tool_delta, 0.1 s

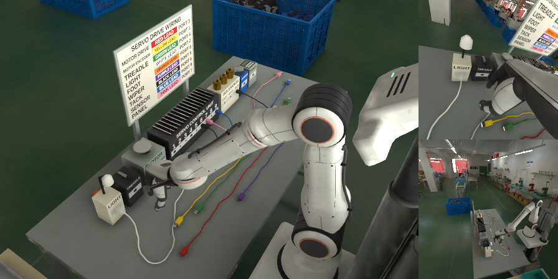R -193 984 790, -21 98 -5, -44 -5 90, 26, tips 21 34 177, 21 99 178, 9 62 105, -14 57 93, -30 55 85. Base. Camera 1095, -1 67 74, 100 1 0

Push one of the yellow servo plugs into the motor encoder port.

R480493497505502484501t500500500i500499500m500500500r500500500l500500499
